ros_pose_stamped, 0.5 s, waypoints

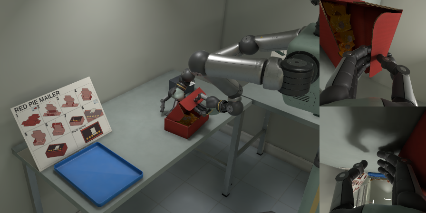R 720 17 37, 19 61 -77, -98 12 -15, 23, tips 0 -22 145, 23 19 146, 0 19 146, -23 20 147. L 533 21 156, 92 -21 -34, 35 0 94, 6, tips 0 18 143, 23 -3 145, 0 -5 146, -23 -8 148. Base. Camera -133 1375 1051, 47 -71 -52, -83 -56 2
right_pose: {position: {x: 0.7202, y: 0.0165, z: 0.0367}, orientation: {x: -0.641, y: 0.688, z: 0.168, w: 0.296}}
right_gripper: {position: 0.0231}
right_thumb: {thumb_x: 0.0000, thumb_y: -0.0219, thumb_z: 0.1449}
right_index: {index_x: 0.0230, index_y: 0.0189, index_z: 0.1460}
right_middle: {middle_x: 0.0000, middle_y: 0.0189, middle_z: 0.1461}
right_ring: {ring_x: -0.0230, ring_y: 0.0198, ring_z: 0.1467}
left_pose: {position: {x: 0.5334, y: 0.0211, z: 0.1564}, orientation: {x: 0.619, y: 0.537, z: 0.340, w: 0.461}}
left_gripper: {position: 0.0059}
left_thumb: {thumb_x: 0.0000, thumb_y: 0.0182, thumb_z: 0.1426}
left_index: {index_x: 0.0230, index_y: -0.0028, index_z: 0.1446}
left_middle: {middle_x: 0.0000, middle_y: -0.0054, middle_z: 0.1464}
left_ring: {ring_x: -0.0230, ring_y: -0.0081, ring_z: 0.1484}
base: {forward: 0.0000, left: 0.0000, turn_left: 0.000}

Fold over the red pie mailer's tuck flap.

right_pose: {position: {x: 0.7194, y: 0.0162, z: 0.0361}, orientation: {x: -0.643, y: 0.687, z: 0.168, w: 0.292}}
right_gripper: {position: 0.0257}
right_thumb: {thumb_x: 0.0000, thumb_y: -0.0218, thumb_z: 0.1453}
right_index: {index_x: 0.0230, index_y: 0.0217, index_z: 0.1470}
right_middle: {middle_x: 0.0000, middle_y: 0.0211, middle_z: 0.1460}
right_ring: {ring_x: -0.0230, ring_y: 0.0205, ring_z: 0.1467}
left_pose: {position: {x: 0.5385, y: 0.0198, z: 0.1424}, orientation: {x: 0.662, y: 0.601, z: 0.247, w: 0.374}}
left_gripper: {position: 0.0457}
left_thumb: {thumb_x: 0.0000, thumb_y: 0.0379, thumb_z: 0.1452}
left_index: {index_x: 0.0230, index_y: -0.0261, index_z: 0.1465}
left_middle: {middle_x: 0.0000, middle_y: -0.0248, middle_z: 0.1467}
left_ring: {ring_x: -0.0230, ring_y: -0.0241, ring_z: 0.1466}
base: {forward: 0.0002, left: 0.0002, turn_left: 0.000}
